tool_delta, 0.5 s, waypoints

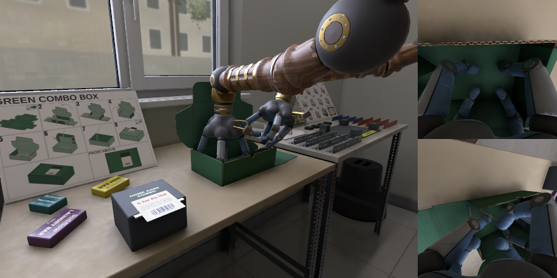R 188 240 767, -41 85 -33, -91 -36 20, 14, tips 0 0 179, 34 0 132, 0 34 132, -34 0 132. L 44 288 719, 0 100 -2, -15 -2 -99, 67, tips 0 46 177, 41 1 176, 0 -40 176, -42 0 176. Base. Camera 1067, 0 26 97, 100 1 0

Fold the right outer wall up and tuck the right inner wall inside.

R437456453510480522501t500500499i500500501m500500500r500500500 L502501513502500500509t500501502i506500502m500493503r495499503 B500500500
